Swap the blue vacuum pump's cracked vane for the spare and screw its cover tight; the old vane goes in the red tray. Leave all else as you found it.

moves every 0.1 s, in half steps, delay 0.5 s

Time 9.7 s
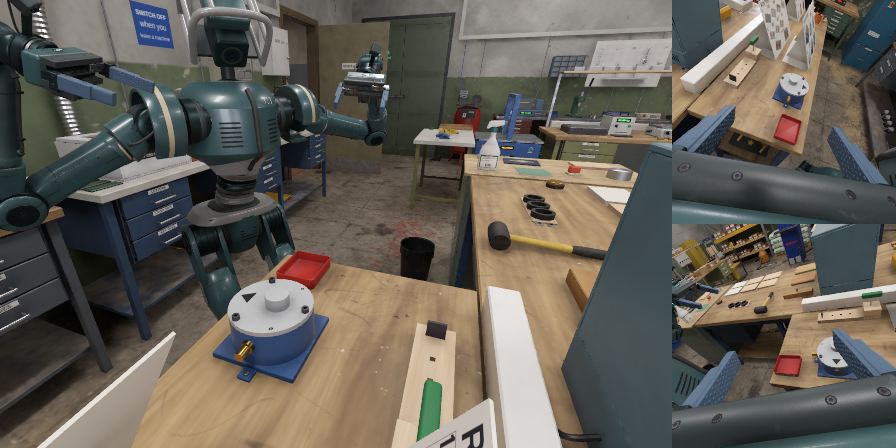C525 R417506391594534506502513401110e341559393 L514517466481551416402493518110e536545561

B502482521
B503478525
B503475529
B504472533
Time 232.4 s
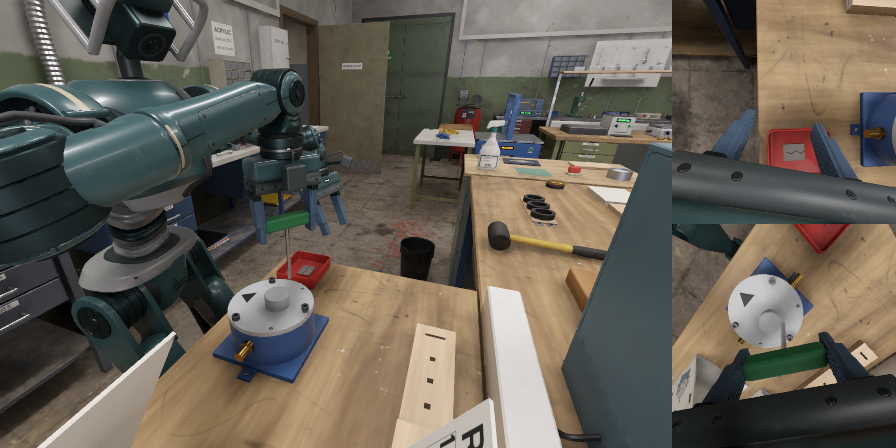C525 R483561366500600500574500567080e445523303 L502582422535591478447500415066e479554506

R507498490500404500500e494486496
R504500494500440500500
R501500497500478500500
hold
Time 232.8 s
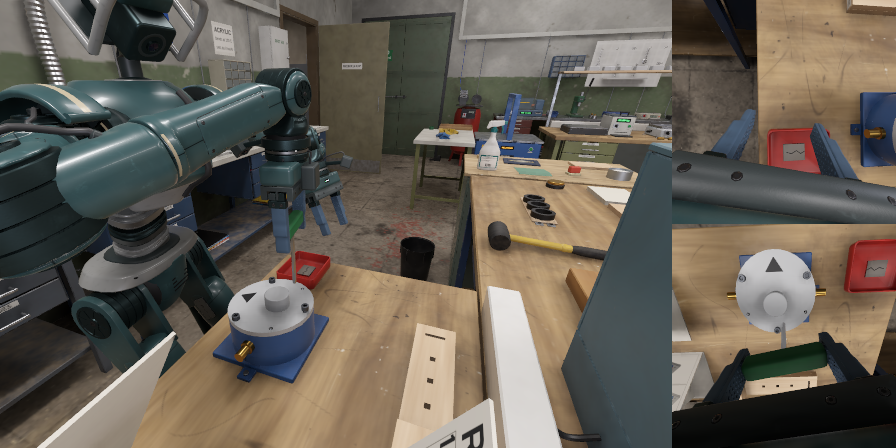C525 R485561363500600500506500600080e444525303 L502583422535591478447500415066e479554506

hold
R506510493500490500500
R510520489500482500500
R513526485500486500500
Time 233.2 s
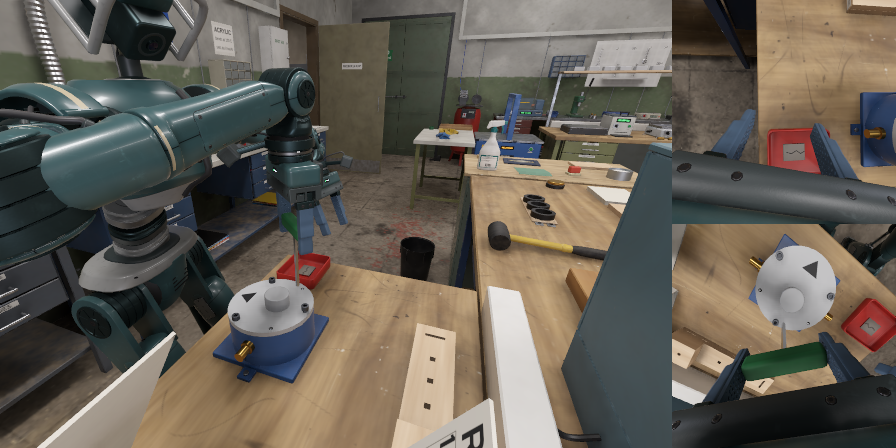C525 R486561361500600500452500588080e443522302 L502582422535591478447500415066e479554506

R512526488
R509520492
R505516496
R502516499
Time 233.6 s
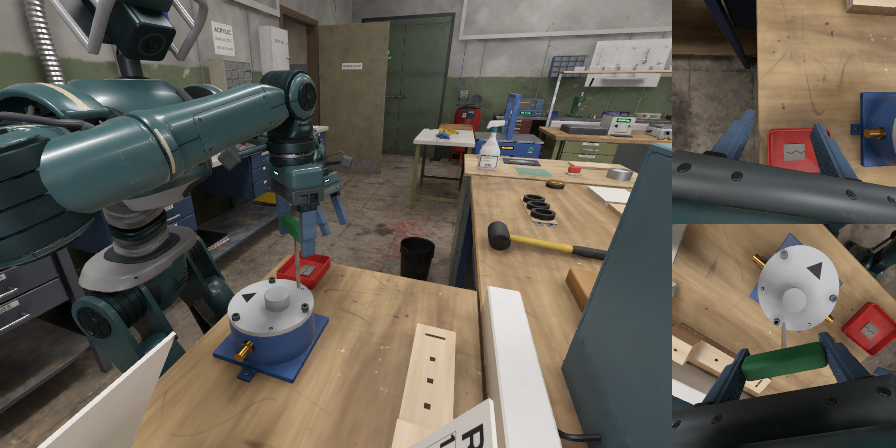C525 R487562360500600500448500585080e443523302 L502583422535591478447500415066e479554506

R500518500
R500512500
hold
hold
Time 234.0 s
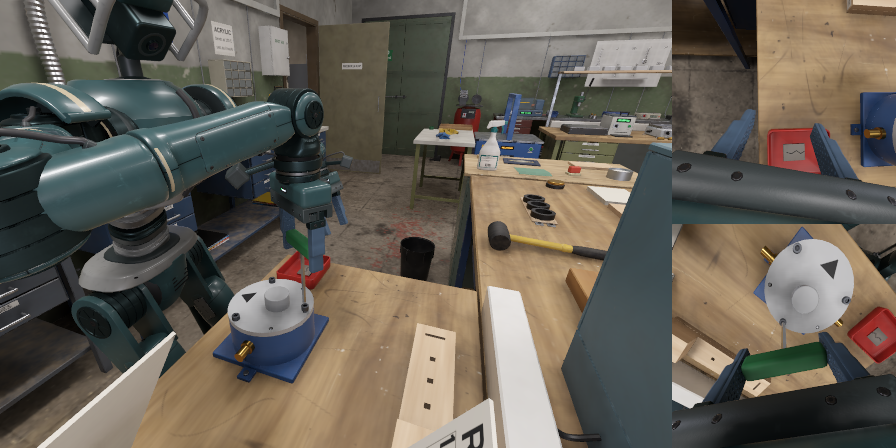C525 R489567358500600500444500583080e442525301 L502583422535591478447500415066e479554506

R500502500500542500500
R500502500500586500500
R500502500500604500500
R500502500500604500500
R500502500502604499500e499494498
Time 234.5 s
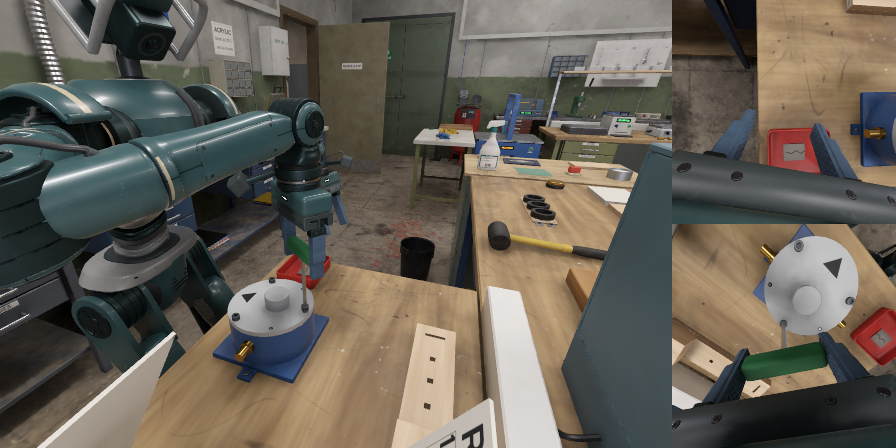C525 R490570358500600500444500583080e442526301 L502582422535591478447500415066e479554506

R500502500502604499500
R500502500500606500500
R500502500500604500500
R500502500500604500500
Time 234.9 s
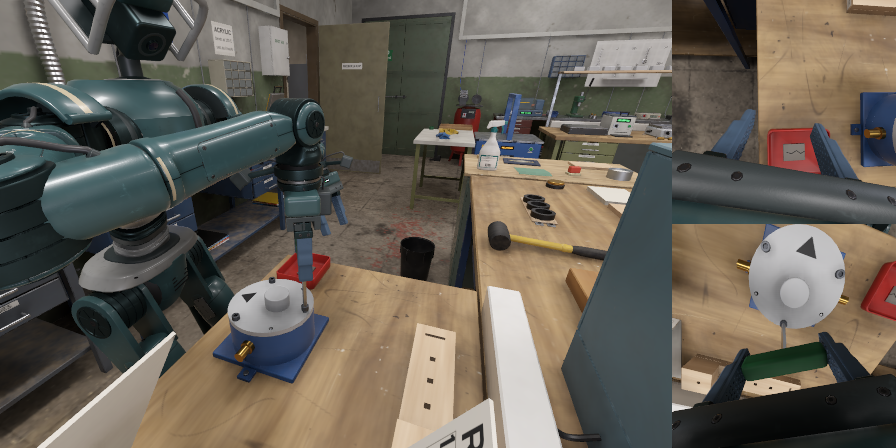C525 R490570358500600500491500600080e442527301 L502583422535591478447500415066e479554506

R500502500502604499500
R500502500502604499500
R500502500500604500500e499496498
R498502501500604500500
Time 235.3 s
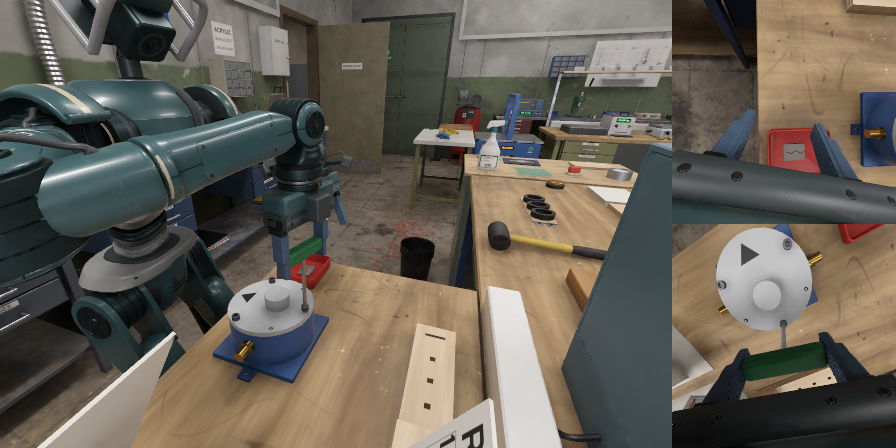C525 R490570357500600500564500577080e442526301 L502583422535591478447500415066e479554506

R498502501499604498500
R498502501502604499500
R500502500502604499500e499498498
R500502500502604499500
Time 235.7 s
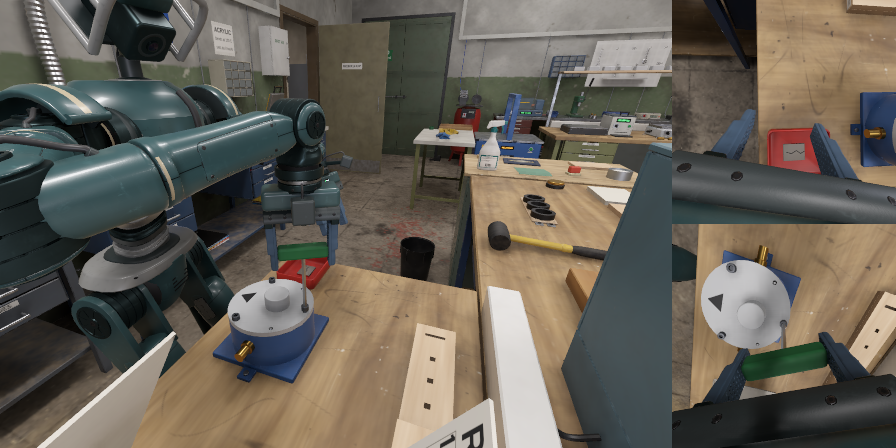C525 R490570357500600500600500510080e442526301 L502582422535591478447500415066e479554506

R501502502500604500500
R501502502500604500500
R498502501501604497500e497494499 Le501500502
R498502501501604497500
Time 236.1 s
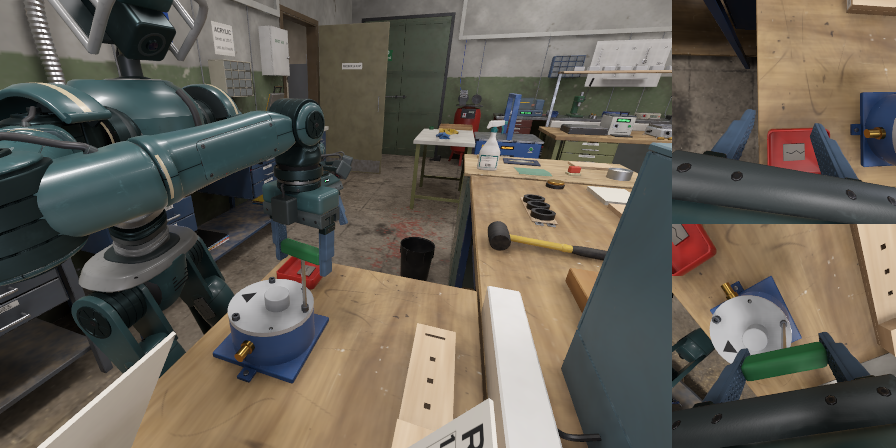C525 R490570357500600500578500437080e442526301 L502583422535591478447500415066e479554506

R501502502502604499500
R501502502500604500500
R501502502500604500500
R500502500502604499500e497496499
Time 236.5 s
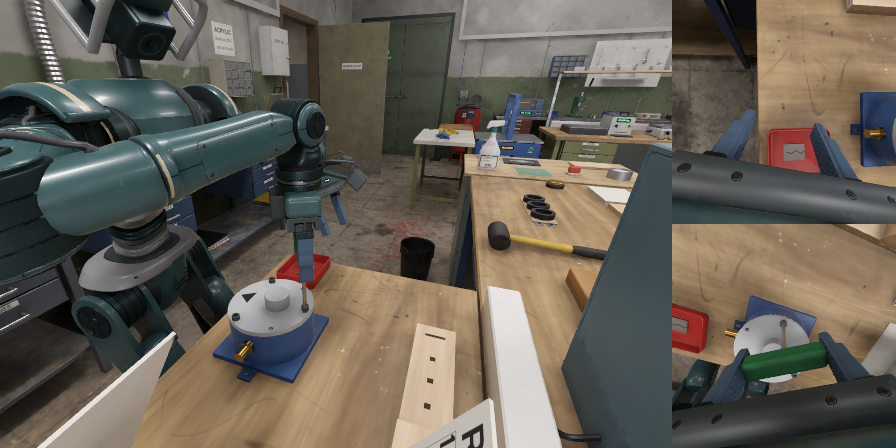C525 R490570357499600500511500401080e442526301 L502583422535591478447500415066e479554506

R500502500501604497500
R501502502499604498500
R501502502500596500500
R500502500500560500500
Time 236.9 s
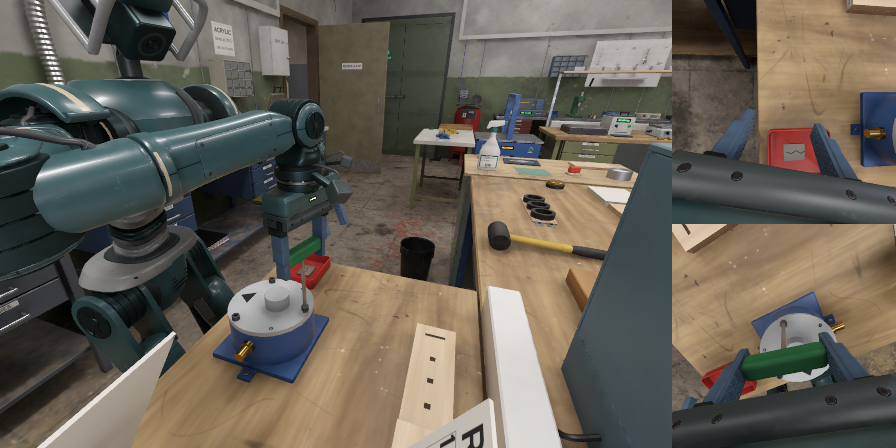C525 R489570357500600500438500422080e442525301 L502583422535591478447500415066e479554506

R500502500502522499500
hold
R500502500500500500500
hold
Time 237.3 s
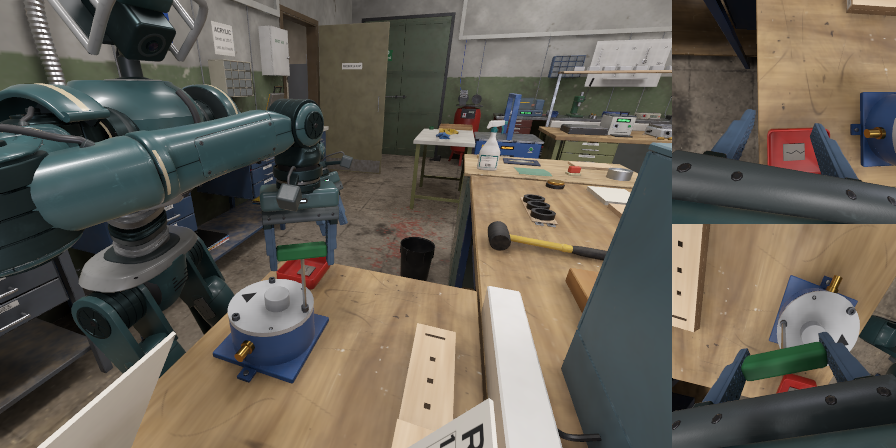C525 R489570357500600500401500488080e442524301 L502582422535591478447500415066e479554506

R500502500500496500500
R500496500500482500500
R500490500500462500500
R500488500500432500500
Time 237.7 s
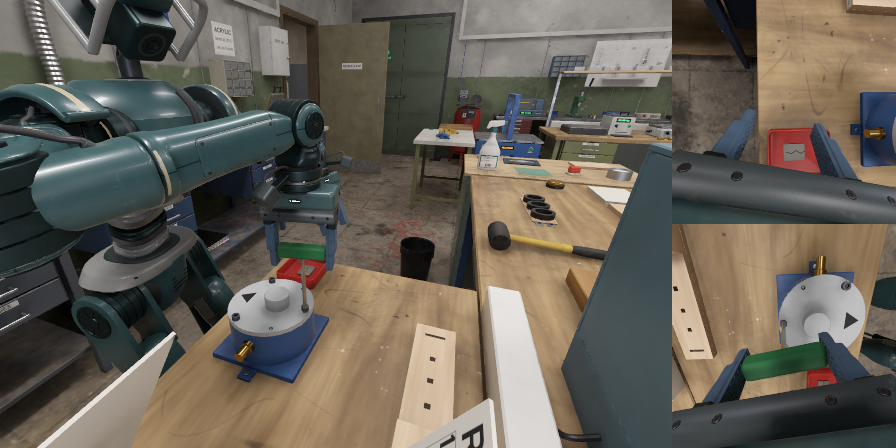C525 R489570357500600500401500515080e442524301 L502582422535591478447500415066e479554506

R500492500500404500500e501492502
R502496499501396502500
R502498499501396502500
R500500500500398500500
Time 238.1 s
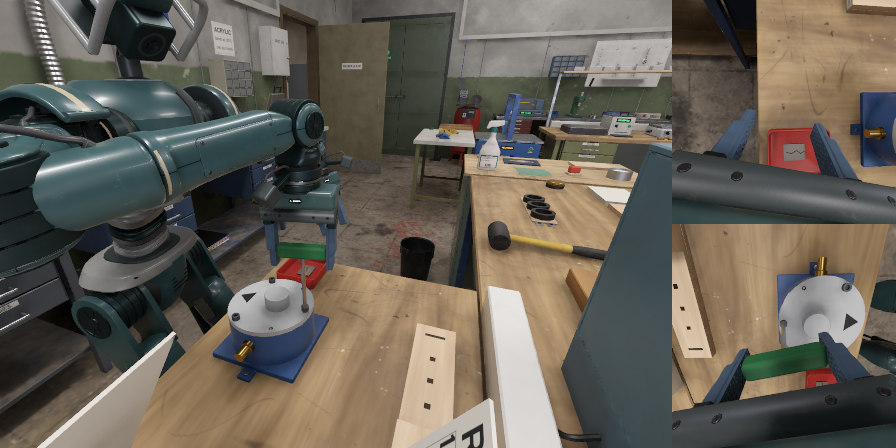C525 R489570357500600500401500511080e442524301 L502583422535591478447500415066e479554506

R500500500500398500500
R500500500500398500500
R500500500500398500500
R500500500500398500500
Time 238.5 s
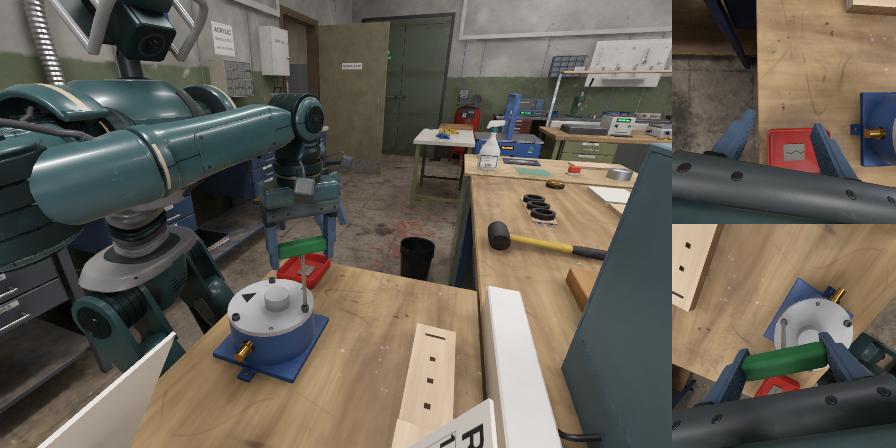C525 R490568357500600500414500450080e442523301 L502583422535591478447500415066e479554506

R500500500500398500500e501496502
R502498499500396500500
R502498499500396500500
R500500500498398501500
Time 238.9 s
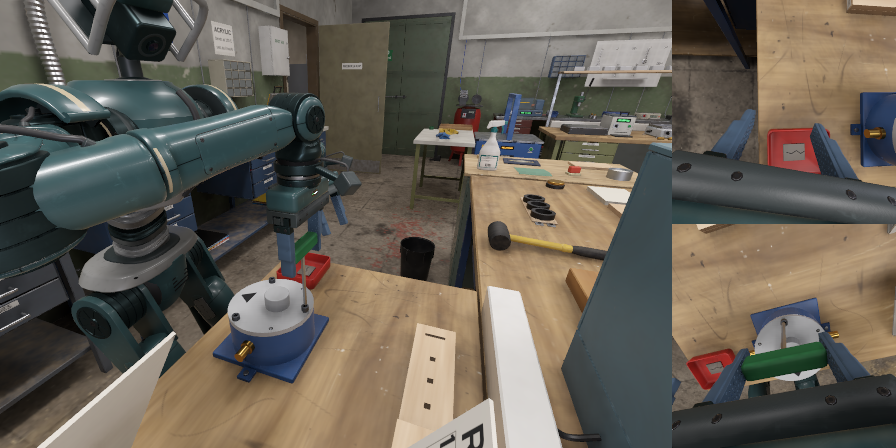C525 R490568357500600500473500404080e442525301 L502582422535591478447500415066e479554506

R500500500498398501500
R500500500501398502500
R500500500501398502500
R500500500500398500500e502498499
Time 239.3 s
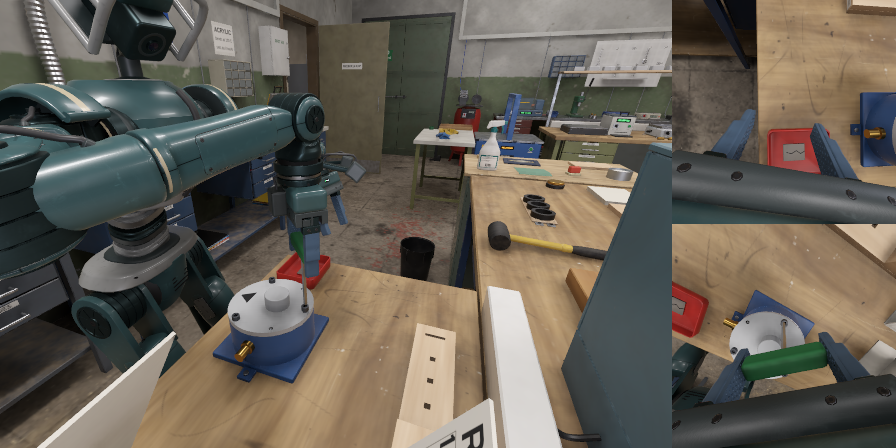C525 R490568357500600500547500412080e442525301 L502582422535591478447500415066e479554506

R501500502500398500500
R501500502500398500500
R500500500500398500500
R498500501501396502500
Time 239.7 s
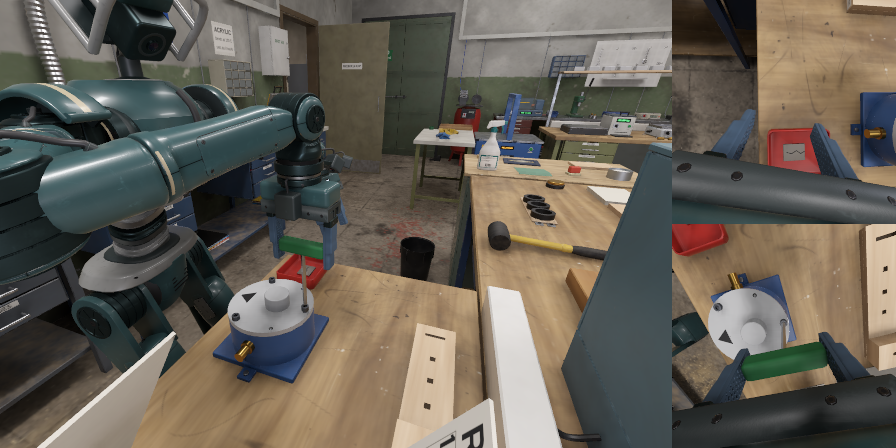C525 R490568357500600500595500470080e442526301 L502583422535591478447500415066e479554506

R498500501499396503500
R500498500498398501500e503496501
R500498500500398500500
R500500500500398500500
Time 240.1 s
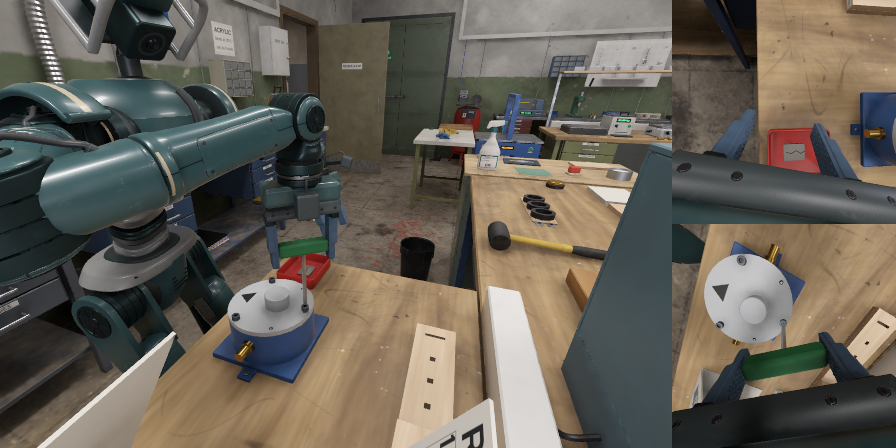C525 R490568358500600500590500544080e442526301 L502582422535591478447500415066e479554506

R500502500500402500500
R500508500500424500500
R498514501500450500500
R498512501500474500500
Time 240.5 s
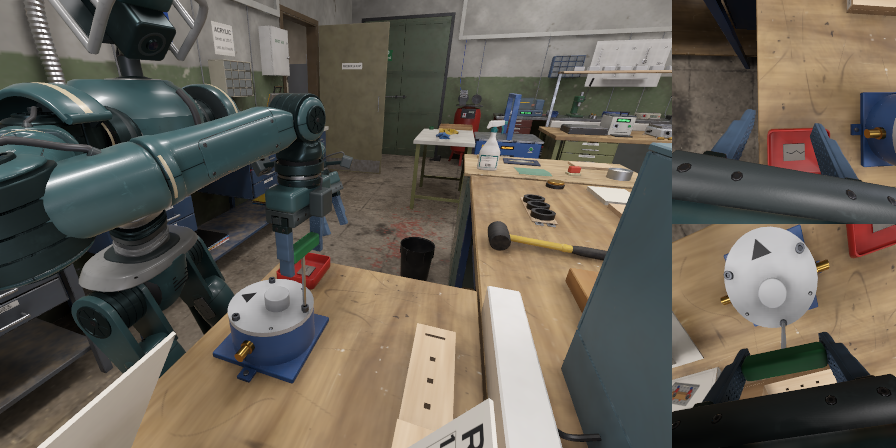C525 R490568358500600500534500594080e442526301 L502583422535591478447500415066e479554506

hold
hold
R500502500501546502500
R502502499500592500500e499492498
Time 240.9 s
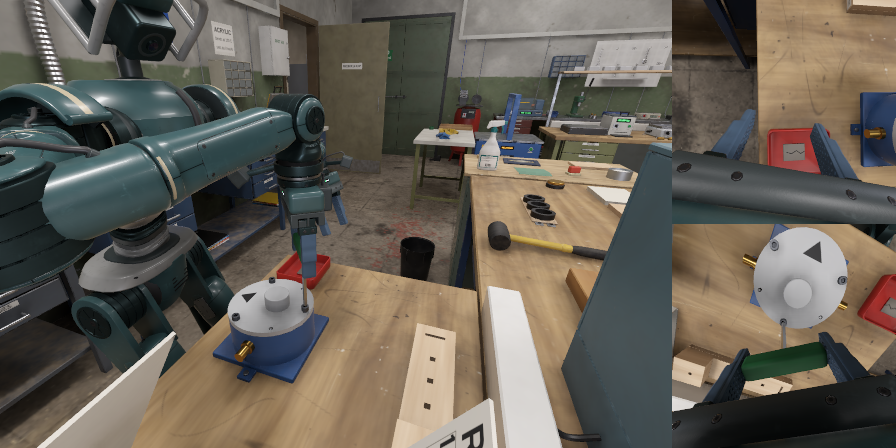C525 R490569358500600500466500594080e442527301 L502583422535591478447500415066e479554506

R500502500500610500500
R500504500500610500500
R500502500500610500500
R500502500502610499500
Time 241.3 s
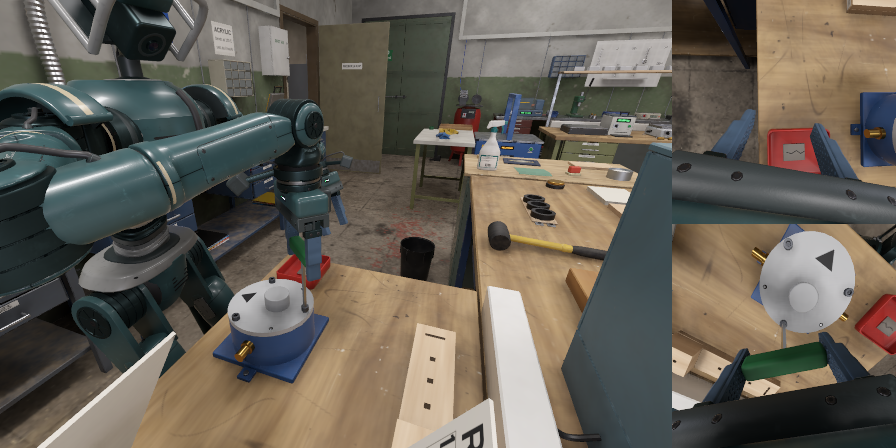C525 R489570358500600500455500589080e442528301 L502582422535591478447500415066e479554506

R500502500502608499500
R500502500502608499500
R500502500500610500500
R500502500500610500500e499492498
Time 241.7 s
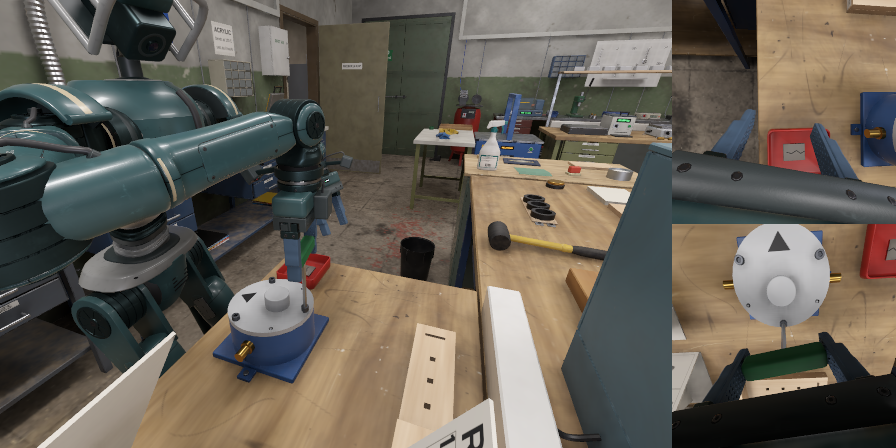C525 R490570357500600500528500596080e442527301 L502583422535591478447500415066e479554506

R500502500502608499500
R500502500502610499500
R501502502500610500500
R501502502500610500500
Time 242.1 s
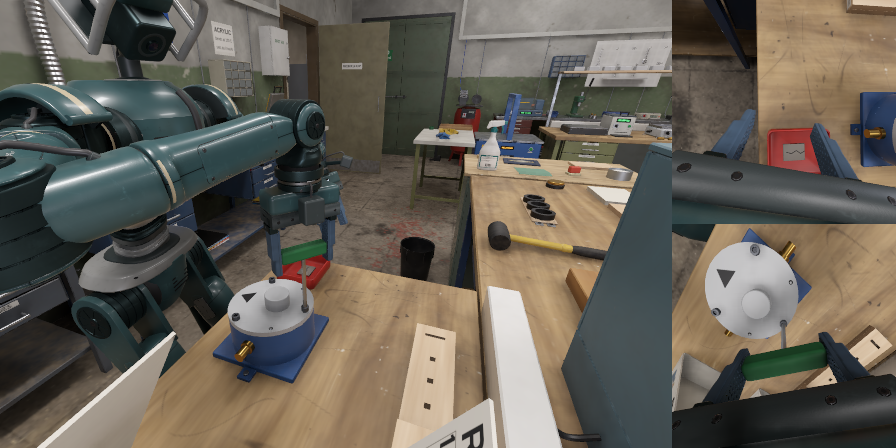C525 R490570357500600500589500545080e442527301 L502582422535591478447500415066e479554506

R498502501501608497500
R498502501501608497500
R501502502502610499500e499496498
R501502502500610500500
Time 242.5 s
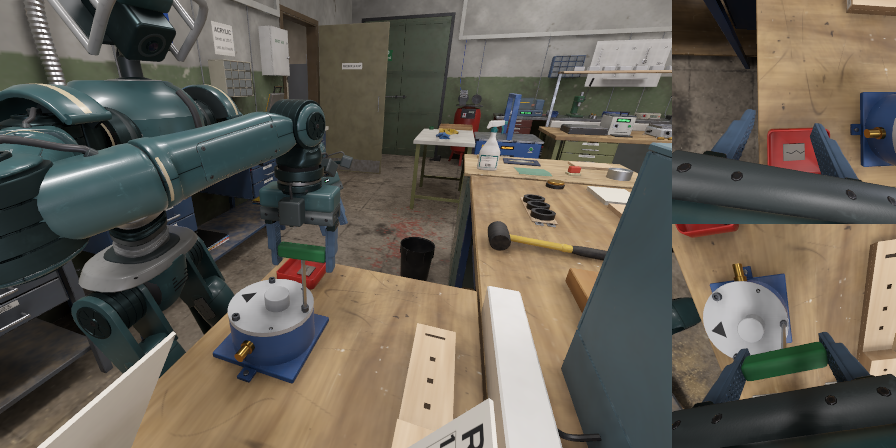C525 R490570357500600500594500466080e442526301 L502583422535591478447500415066e479554506

R501502502499610498500
R500502500501610497500
R500504500501608497500
R501504502502608499500
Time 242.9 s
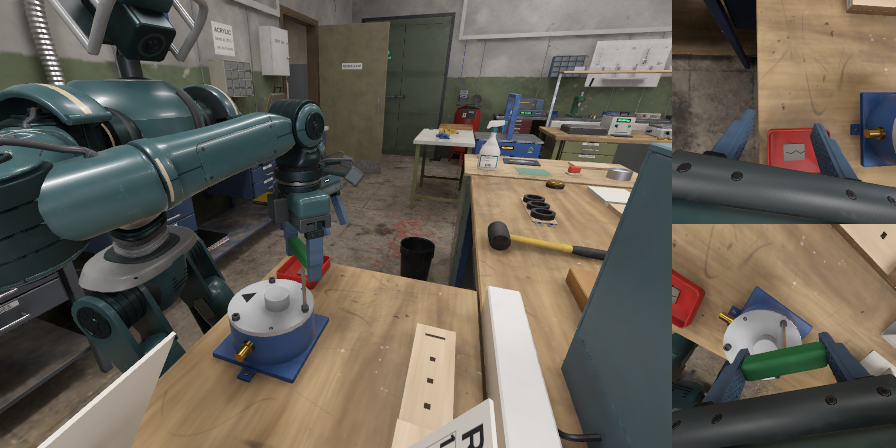C525 R489570357500600500539500408080e442527301 L502582422535591478447500415066e479554506

R501502502500610500500e502496499
R501502502499610498500
R501502502499610498500
R500502500502602499500
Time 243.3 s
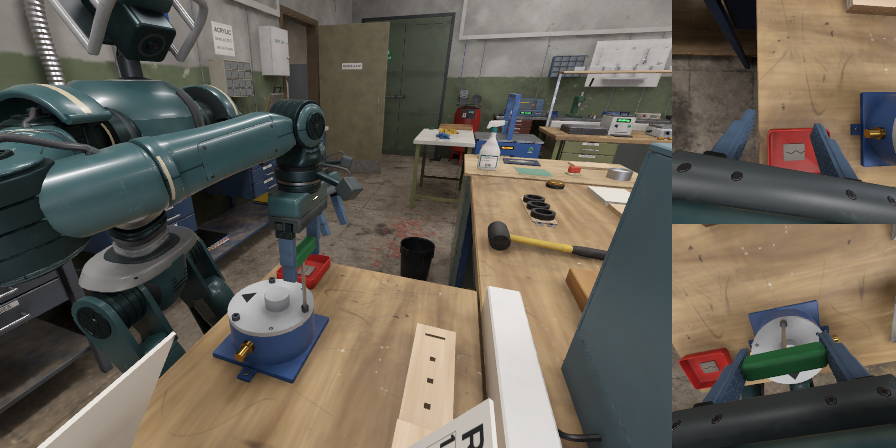C525 R489570357500600500459500409080e442526301 L502582422535591478447500415066e479554506

R500502500502564499500
hold
hold
R500502500500500500500
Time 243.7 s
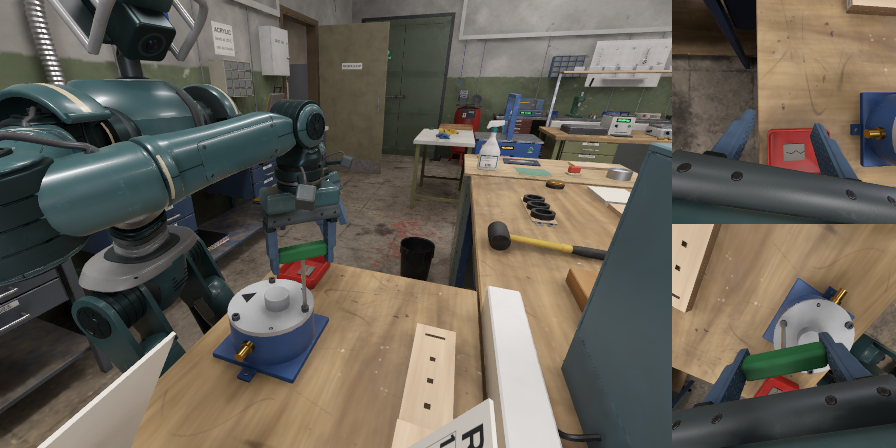C525 R489570357500600500406500467080e442526301 L502582422535591478447500415066e479554506

hold
R500502500500496500500
R500496500500482500500
R500488500500462500500
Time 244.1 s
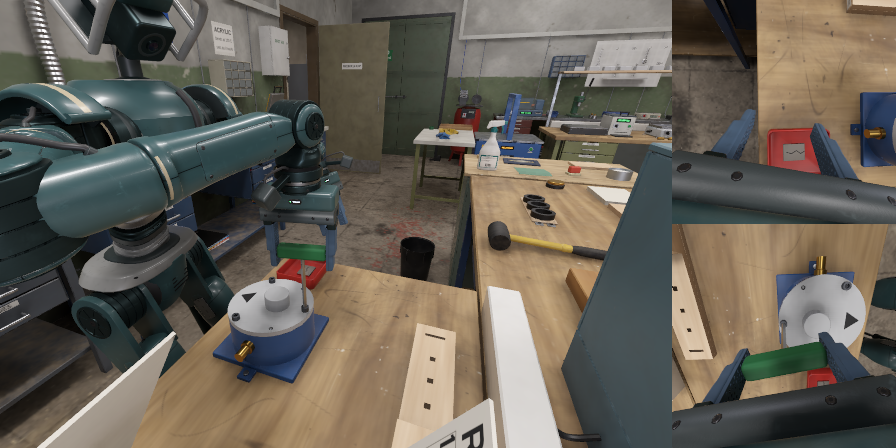C525 R489571357500600500401500516080e442526301 L502583422535591478447500415066e479554506

R500488500500432500500e501492502
R502492499500404500500e500494500
R502496499500394500500e501494502
R499500498501396502500
R499500498500398500500
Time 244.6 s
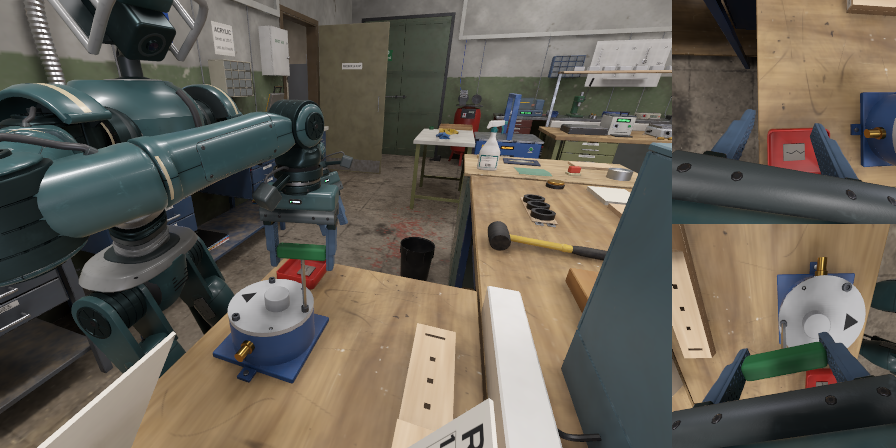C525 R489570357500600500401500511080e442526301 L502583422535591478447500415066e479554506

R500500500500398500500
R500500500498398501500
R502500499498398501500
R502498499500398500500
